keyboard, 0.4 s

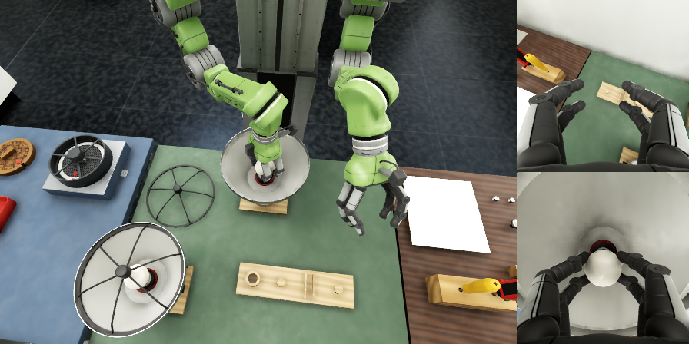R 6 688 397, -1 100 0, 48 0 -88, 36, tips 19 -26 147, 18 27 147, -18 26 147, -18 -24 146. L 222 547 186, 16 75 -65, -97 0 -24, 54, tips 18 35 146, 18 -35 147, -18 -35 146, -18 35 147. Base. Camera 890, -1 88 48, 100 2 0

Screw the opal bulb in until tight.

R> s1 q2 z4 thumb 0 -12 3 index 0 16 3 middle 0 16 4 ring 0 -13 3 L> x1
